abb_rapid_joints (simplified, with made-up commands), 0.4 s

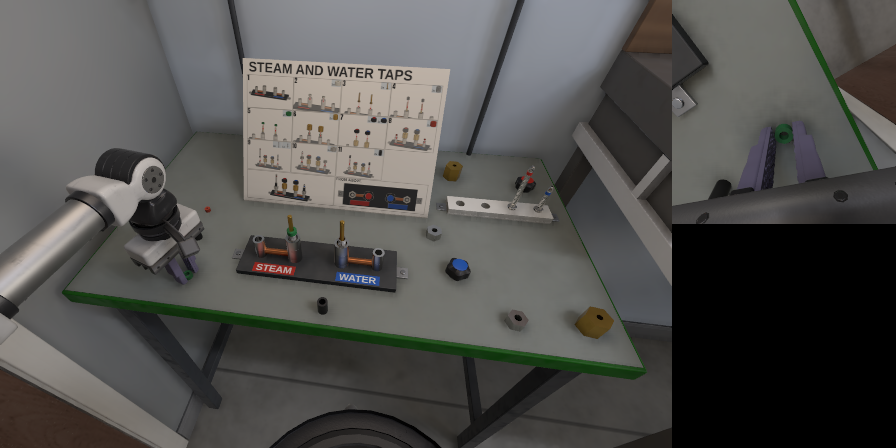R joints -101 94 88 109 85 90 99, 567 340 16, 0 0 -100, -95 31 0, 19. Torso joints 574. Base. Head 8 46. Camera 250 12 517, 69 10 -72, 15 -99 0
MoveAbsJ [-101.1,94.5,87.9,109.5,85.0,90.4,99.5], v10, fine, tool0;
g_MoveTo 18.5;
Set_torso [573.7];
Set_base [0.0,0.0,0.0];
Set_head [8.5,45.9];

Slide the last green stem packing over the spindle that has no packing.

MoveAbsJ [-100.9,95.3,86.9,109.4,83.9,91.1,99.2], v10, fine, tool0;
g_MoveTo 10.2;
Set_base [-0.1,0.0,0.0];
